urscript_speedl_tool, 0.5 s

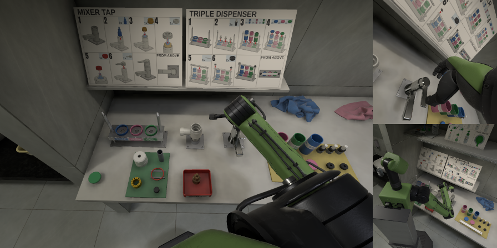R 210 564 442, 25 97 2, 24 -9 97, 62, tips 15 8 124, 24 86 126, 6 86 125, -10 41 66. Base. Head -25 53. Camera 787, 0 80 60, 100 0 0

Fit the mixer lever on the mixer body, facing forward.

speedl(in_tool([0.027, -0.084, -0.020, -0.25, -0.38, -0.99]), a=5)
rq_move(91)
set_thumb([0.000, 0.000, 0.000])
set_index([0.000, -0.003, 0.000])
set_middle([0.000, 0.000, 0.000])
set_ring([0.000, 0.000, 0.000])
set_base([0.000, 0.000, 0.000])
set_head([0.00, 0.00])
